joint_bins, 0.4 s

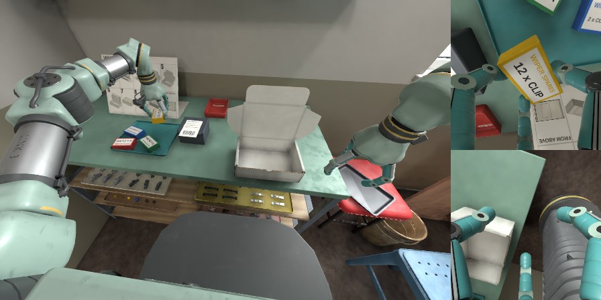R joints 112 65 -95 128 -117 113 41, 397 -300 149, 14 0 -99, -96 26 -14, 89, tips 0 -52 147, 45 26 146, -45 26 147. L joints 101 34 -101 48 -116 106 88, 659 367 111, 9 3 -100, -32 95 0, 55, tips 0 44 147, 26 -17 145, -26 -18 145. Torso joints 254. Base. Head 7 46. Camera 106 9 490, 69 8 -72, 12 -99 0

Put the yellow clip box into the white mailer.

128 128 128 128 128 128 128 160 128 128 128 128 128 128 128 128 128 134 123 128 181 133 148 150 72 128 128 128 128 128 128 128 128 128 128 128 128 128 128 128
